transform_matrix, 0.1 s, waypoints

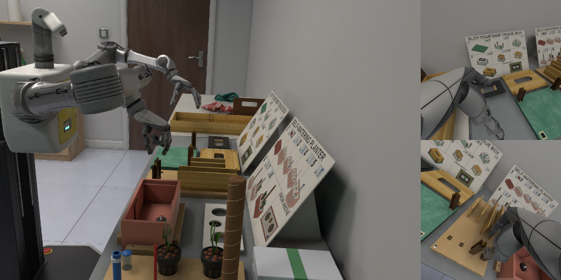R 459 -170 133, 0 0 -100, 99 -11 0, 16, tips 15 28 135, 16 74 135, 7 47 80, -11 43 71. L 548 339 184, -4 -50 -87, -100 7 0, 104, tips 9 10 133, 25 -112 135, 7 -113 135, -11 -113 131. Base. Camera 536 -1301 539, 8 95 -30, 100 -7 5
right matrix: 0.105 0.994 0.000 0.459 0.994 -0.105 0.001 -0.170 0.001 0.000 -1.000 0.133; gripper: 0.016; thumb: 0.015 0.028 0.135; index: 0.016 0.074 0.135; middle: 0.007 0.047 0.080; ring: -0.011 0.043 0.071
left matrix: -0.061 -0.997 -0.036 0.548 -0.863 0.071 -0.500 0.339 0.501 0.000 -0.866 0.184; gripper: 0.104; thumb: 0.009 0.010 0.133; index: 0.025 -0.112 0.135; middle: 0.007 -0.113 0.135; ring: -0.011 -0.113 0.131
base: 0.000 0.000 0.000

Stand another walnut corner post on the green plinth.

right matrix: 0.106 0.994 -0.001 0.459 0.994 -0.106 0.000 -0.170 0.000 -0.001 -1.000 0.131; gripper: 0.017; ring: -0.011 0.044 0.070
left matrix: -0.049 -0.998 -0.036 0.548 -0.859 0.061 -0.508 0.339 0.510 0.006 -0.860 0.184
